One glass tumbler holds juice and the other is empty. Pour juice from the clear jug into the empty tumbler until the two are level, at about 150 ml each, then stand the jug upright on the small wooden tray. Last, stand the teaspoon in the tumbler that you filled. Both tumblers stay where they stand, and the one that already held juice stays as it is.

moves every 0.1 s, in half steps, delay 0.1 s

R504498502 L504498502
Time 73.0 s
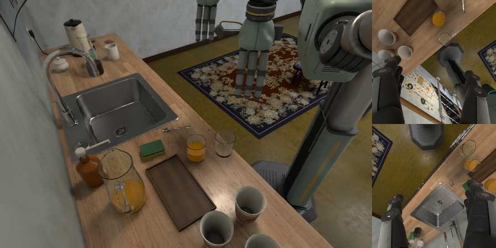C543 R517574454500600500477500403126t500425645i523574647m500574647r477574647e580501502 L540578376501600500523500597126t500576645i523426647m500426647r477426647e603505334

R504494502 L504494502
R504482502e497484496 L504480502e497482501
R504464502e496466498 L504464502e497464501
R504450502e499456497 L504450502e497454501
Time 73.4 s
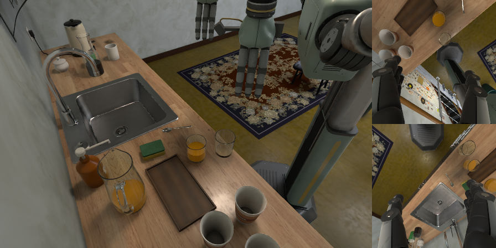C543 R517570454500600500477500403126t500425645i523574647m500574647r477574647e580497502 L540574376501600500523500597126t500576645i523426647m500426647r477426647e603501334

R505444503e502454492 L504444502e499452506
R504450502e502458492 L504448502e500454504
R504456502e498460495 L504456502e496458503
R504460502e497460496 L503460504e496458500
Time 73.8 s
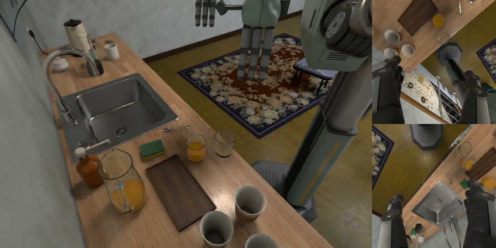C543 R517559454500600500477500403126t500425645i523574647m500574647r477574647e581487501 L540563376501600500523500597126t500576645i523426647m500426647r477426647e604491334

R504464502e496462500 L503464504e495460497
R503476504e492470503 L504474502e492470494
hold
R504498502 L504498502
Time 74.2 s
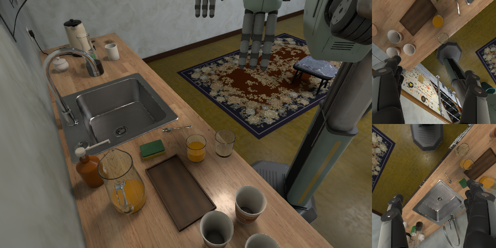C543 R517554454500600500477500403126t500425645i523574647m500574647r477574647e580481502 L540558376501600500523500597126t500576645i523426647m500426647r477426647e603485334

hold
hold
hold
L502500501499482502500e507488513
L496506498499460502500e506486514
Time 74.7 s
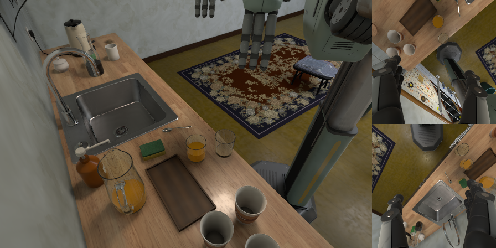C543 R517554454500600500477500403126t500425645i523574647m500574647r477574647e580481502 L540558376501600500523500597126t500576645i523426647m500426647r477426647e603485333

L489516495500436500500
L481526488500420500500
L474534485500412500500
L471538483500410500500e471510494
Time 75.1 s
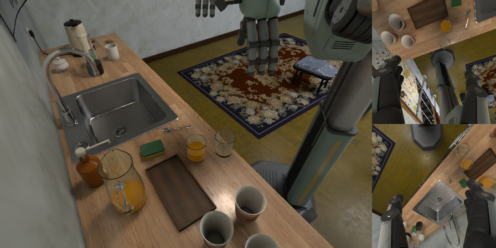C543 R517554454500600500477500403126t500425645i523574647m500574647r477574647e580481502 L537562374501600499480501598126t500576645i523426647m500426647r477426647e602484334

L471538483499410502500e477504502
L474538485499410502500e471508496
L474538485499410502500
L471538483499410502500
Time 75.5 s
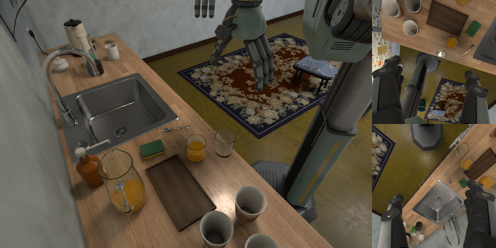C543 R517554454500600500477500403126t500425645i523574647m500574647r477574647e580481502 L529572369501600500418501557126t500576645i523426647m500426647r477426647e593487332

L469540482500410500500
L469540482500410500500
L471538483499418502500
L471538485501428503500
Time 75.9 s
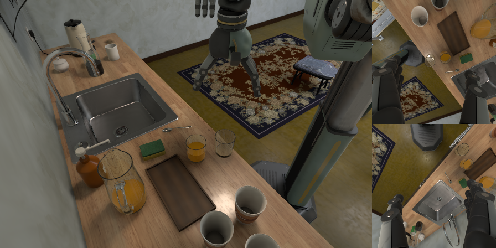C543 R517554454500600500477500403126t500425645i523574647m500574647r477574647e580481502 L522581365501600500400501494126t500576645i523426647m500426647r477426647e586493330

L473538486506448510500
L472538484512468517500
L473538482514476521500
L472538481513478522500
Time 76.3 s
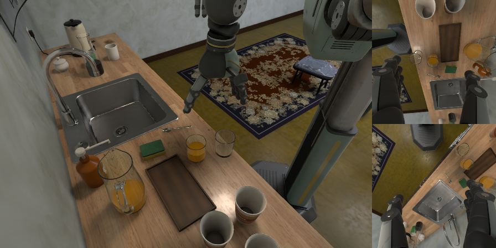C543 R517554454500600500477500403126t500425645i523574647m500574647r477574647e580481502 L515590362493600505408495460126t500576645i523426647m500426647r477426647e586504321

L471538483513478522500
L471538485513478522500
L471538487512478520500
L471538487512480520500
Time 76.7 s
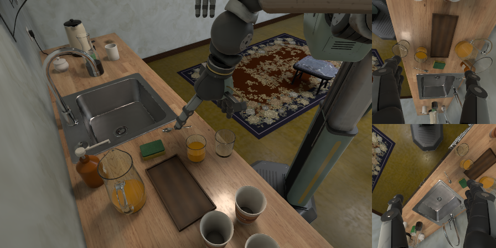C543 R517554454500600500477500403126t500425645i523574647m500574647r477574647e580481502 L508597358477597512417487446126t500576645i523426647m500426647r477426647e589516314

L471538487513478522500
L471538487513478522500
L471536485513478522500
L470538485513478522500
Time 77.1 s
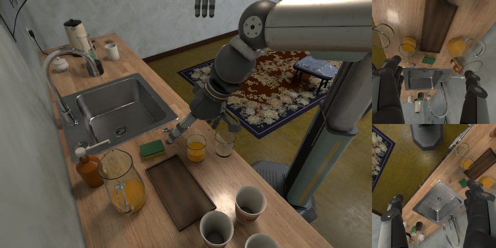C543 R517554454500600500477500403126t500425645i523574647m500574647r477574647e580481502 L501606355461590517429482432126t500576645i523426647m500426647r477426647e594523310

L469538486514478521500
L468538488514478521500
L468538488513478522500
L468538488513478522500
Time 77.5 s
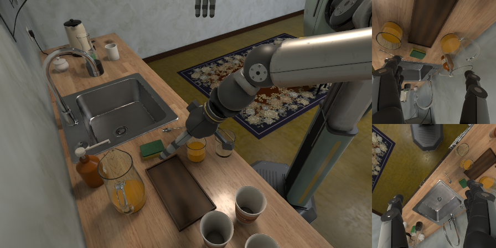C543 R517554454500600500477500403126t500425645i523574647m500574647r477574647e580481502 L492616352443580518447480418126t500576645i523426647m500426647r477426647e596527309

L468538488513478522500
L467538490514478521500
L467538490514478521500
L466536492513478522500
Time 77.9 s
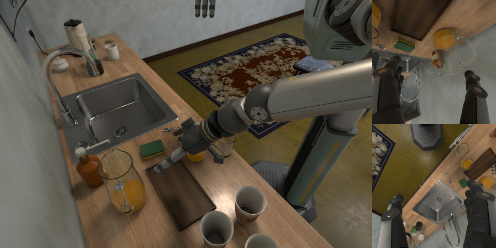C543 R517554454500600500477500403126t500425645i523574647m500574647r477574647e580481502 L485623349430570515462482409126t500576645i523426647m500426647r477426647e593532308

L466536492513478522500
L465538493513478522500
L465536493513478522500
L465534493514478521500
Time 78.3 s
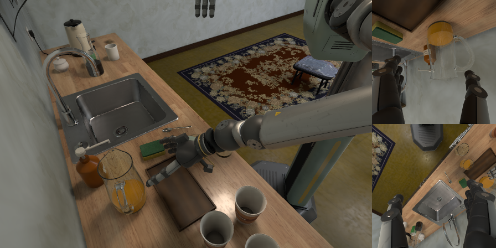C543 R517554454500600500477500403126t500425645i523574647m500574647r477574647e580481502 L475633346416554508483488402126t500576645i523426647m500426647r477426647e586547308

L469532495514478521500
L472528497514478521500
L482518500512482517500
L491508500507488513500
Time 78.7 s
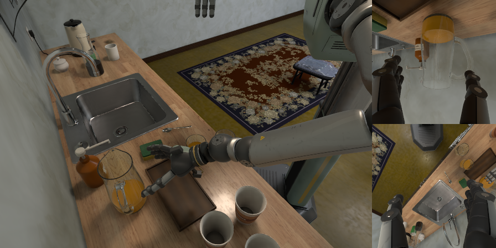C543 R517554454500600500477500403126t500425645i523574647m500574647r477574647e580481502 L469639345410543500498497400126t500576645i523426647m500426647r477426647e582558310

L497502501503494508500
hold
L504498502
hold
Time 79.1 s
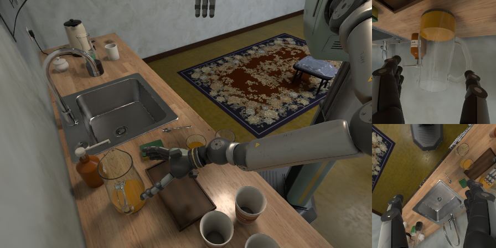C543 R517554454500600500477500403126t500425645i523574647m500574647r477574647e580481502 L467640344407537496504500400126t500576645i523426647m500426647r477426647e580563312

hold
L497500501
L491504500
L483512498500502500500
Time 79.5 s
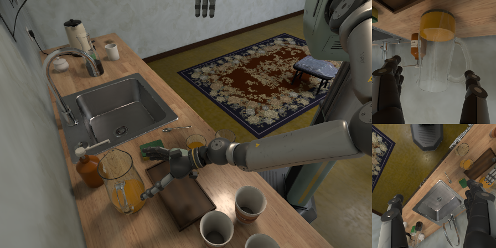C543 R517554454500600500477500403126t500425645i523574647m500574647r477574647e580481502 L467641344407537496504500400126t500576645i523426647m500426647r477426647e580563312

L474518498
L468520497
L462518499500502500500
L461514498
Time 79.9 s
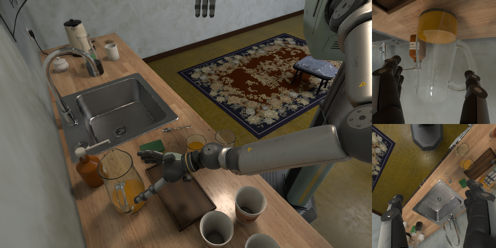C543 R517554454500600500477500403126t500425645i523574647m500574647r477574647e580481502 L461645344407537497503500400126t500576645i523426647m500426647r477426647e577568314

L462512499
L469512500
L470510501
L473508500
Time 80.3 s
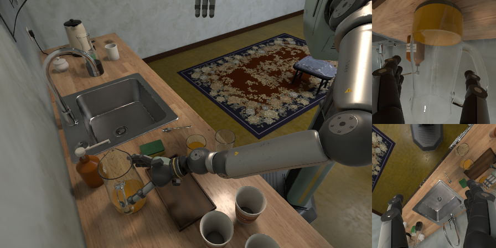C543 R517554454500600500477500403126t500425645i523574647m500574647r477574647e580481502 L452648343407537498502500400126t500576645i523426647m500426647r477426647e574574317

L478506500
L486504502
L493500501
L497498501
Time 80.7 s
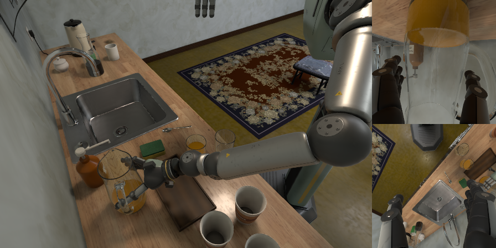C543 R517554454500600500477500403126t500425645i523574647m500574647r477574647e580481502 L447651343407537498502500400126t500576645i523426647m500426647r477426647e571578320

hold
L504498502
Lt500498500i500502500m500502500r500502500
Lt500495500i500505500m500505500r500505500
Lt500495500i500505500m500505500r500505500
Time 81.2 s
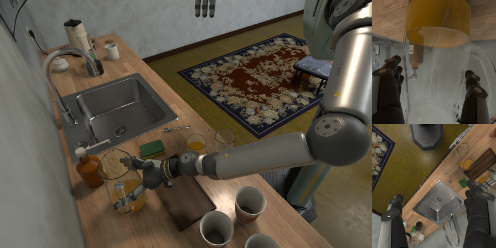C543 R517554454500600500477500403126t500425645i523574647m500574647r477574647e580481502 L446651343407537498502500400126t500575645i523427647m500427647r477427647e570578320

Lt500496500i500505500m500505500r500505500
Lt500496500i500504500m500504500r500504500
Li500504500m500504500r500504500
Lt500497500i500504500m500504500r500504500
Lt500497500i500504500m500504500r500504500
Lt500497500i500504500m500504500r500504500
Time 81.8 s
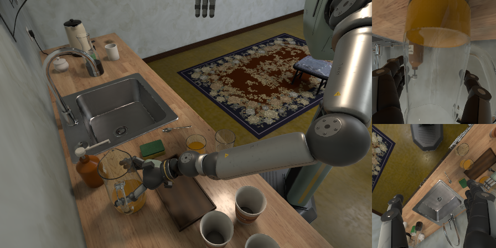C543 R517554454500600500477500403126t500425645i523574647m500574647r477574647e580481502 L446651343407537498502500400112t500567645i523437647m500437647r477437647e571578320

Lt500497500i500499500m500504500r500504500
Lt500497500m500504500r500504500
Lt500497500m500504500r500504500
Lt500501500m500499500r500504500
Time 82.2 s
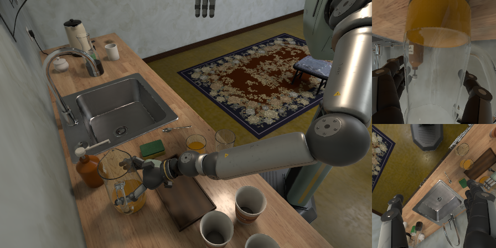C543 R517554454500600500477500403126t500425645i523574647m500574647r477574647e580481502 L446651343407537498502500400106t500564645i523436647m500440647r477441647e570578320

Lr500504500
Lr500504500
Lt500493501i500503501m500504501r500502501
Lt500479502i500510502m500511501r500509501
Lt500466500i500517502m500517501r500515501
Lt500465499i500518502m500519501r500519500
Lt500465499i500518502m500519501r500520500
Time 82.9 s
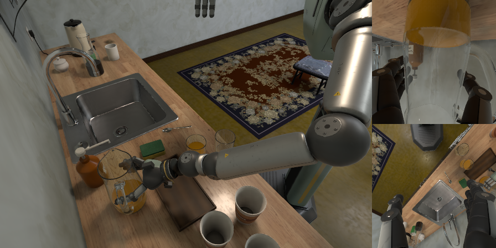C543 R517554454500600500477500403126t500425645i523574647m500574647r477574647e580481502 L446651343407537498502500400102t500561646i523438647m500441647r477444647e571578320

Lm500520501
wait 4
L505496503
hold
hold
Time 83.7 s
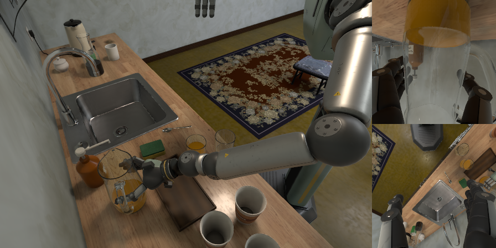C543 R517554454500600500477500403126t500425645i523574647m500574647r477574647e580481502 L446651343407537498502500400102t500561646i523438647m500441647r477445647e571578320

hold
L504492502
L504486502
L504476502
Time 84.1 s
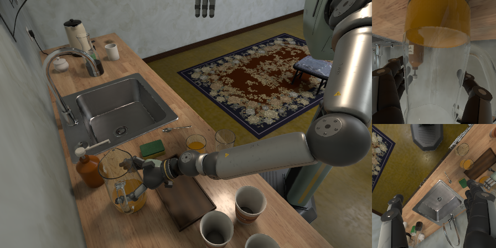C543 R517554454500600500477500403126t500425645i523574647m500574647r477574647e580481502 L446651343407537498502500400102t500561646i523438647m500441647r477445647e571578320

L502466501
L502454501
L504450502
L506450505
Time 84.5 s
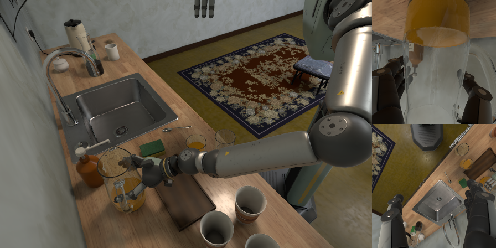C543 R517554454500600500477500403126t500425645i523574647m500574647r477574647e580481503 L446646343407538498502500400102t500561646i523438647m500441647r477445647e572574318

L505456503
L504468502
L503480499
hold
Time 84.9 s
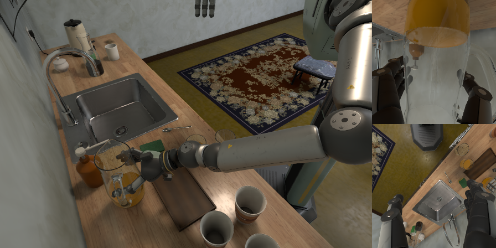C543 R517554454500600500477500403126t500425645i523574647m500574647r477574647e580481503 L447640343407537498502500400102t500561646i523438647m500441647r477445647e573571316

L505490503
hold
hold
L505490503
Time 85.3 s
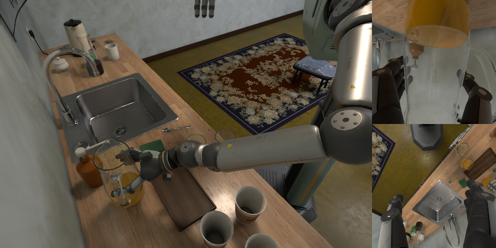C543 R517554454500600500477500403126t500425645i523574647m500574647r477574647e580481503 L446640343407537498502500400102t500561646i523438647m500441647r477445647e573571316

hold
L504490502
L505488503
hold
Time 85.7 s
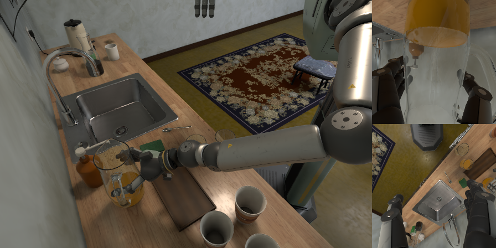C543 R517554454500600500477500403126t500425645i523574647m500574647r477574647e580481503 L446639343407537498502500400102t500561646i523438647m500441647r477445647e573571316

L505490503
hold
hold
L509488505497502501500
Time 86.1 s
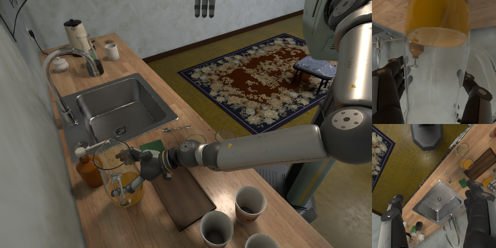C543 R517554454500600500477500403126t500425645i523574647m500574647r477574647e580481503 L446639343407537498502500400102t500561646i523438647m500441647r477445647e573571316

L515482505496504500500
L527476509494510499500
L537472512492514498500
L547468517487518498500
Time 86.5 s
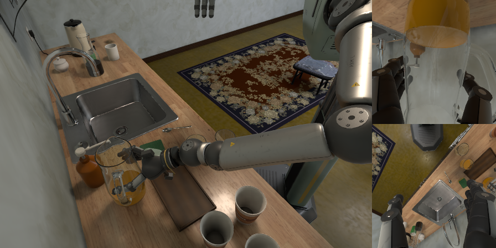C543 R517554454500600500477500403126t500425645i523574647m500574647r477574647e580481503 L448637344407538501499498400102t500561646i523438647m500441647r477445647e575568315

L555464519483520498500
L565462522479524498500
L572462526477526497500
L576468527476524499500
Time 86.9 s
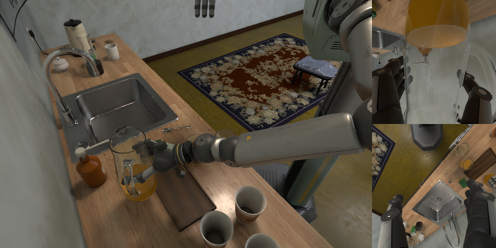C543 R517554454500600500477500403126t500425645i523574647m500574647r477574647e580481503 L459632347409540510483487402102t500561646i523438647m500441647r477445647e581557311

L578474528473524500500
L578482528472522502500
L574484526471520503500
L574492526471520503500
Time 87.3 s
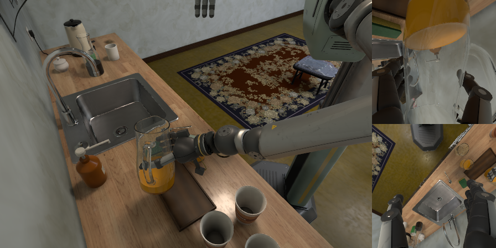C543 R517554454500600500477500403126t500425645i523574647m500574647r477574647e580481503 L475627353412543518467469411102t500561646i523438647m500441647r477444647e587545308

L571494527471520503500e519474498
L570500526470520505500
L566502525470520507500
L565508522469520509500
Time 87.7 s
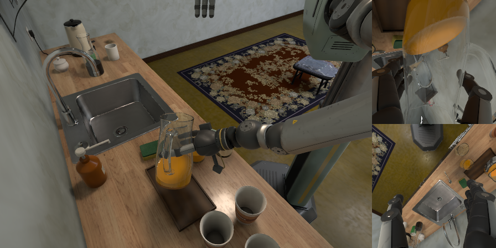C543 R517554454500600500477500403126t500425645i523574647m500574647r477574647e580481503 L492628359414545522455449427102t500560646i523437647m500441647r477444647e591538308

L562508523470518510500
L556510522470518510500
L553514520470518511500
L549516518470516514500
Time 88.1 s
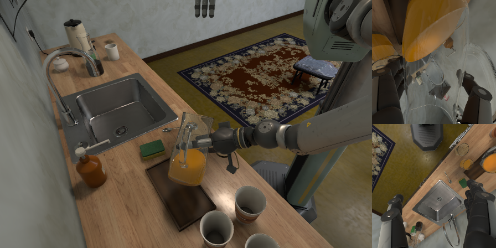C543 R517554454500600500477500403126t500425645i523574647m500574647r477574647e580481502 L502631363414545525450434444102t500560646i523437647m500441647r477444647e591538308

L545516516470516514500
L540514514473516513500
L534512513475514514500
L527510509478510511500t500468499i500520502m500522502
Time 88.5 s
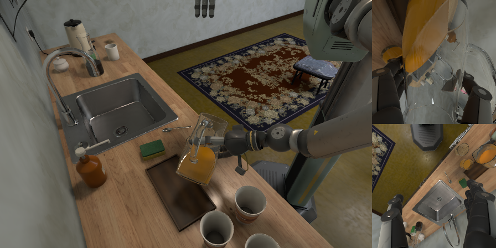C543 R517554454500600500477500403126t500425645i523574647m500574647r477574647e580481502 L511636366413542527450421465102t500560646i523437647m500440647r477443647e589544308

L521506508484508510500
L515502505487506507500
L511500505490504506500
hold
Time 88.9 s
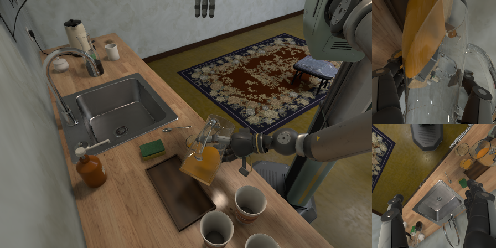C543 R517554454500600500477500403126t500425645i523574647m500574647r477574647e580481502 L516639367413540528454414478102t500559646i523436647m500440647r477443647e588549308

L505492503
hold
hold
L504494502496500503500
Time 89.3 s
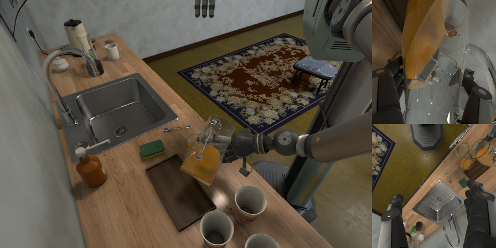C543 R517554454500600500477500403126t500425645i523574647m500574647r477574647e580481502 L516639368412539528455413479102t500559646i523436647m500440647r477443647e588550308

hold
L505494503495500504500
L505494503493500505500
L505496503491500504500
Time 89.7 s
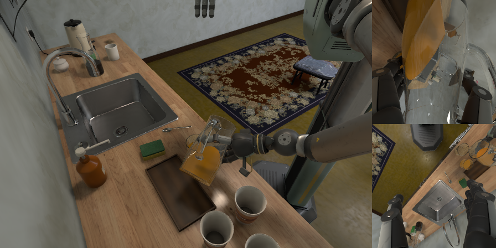C543 R517554454500600500477500403126t500425645i523574647m500574647r477574647e580481502 L516640368412539527456412481102t500559646i523436647m500440647r477443646e588551308

L505498503491500504500
L507500504490500506500
L506500505489500508500
L506498505489500508500
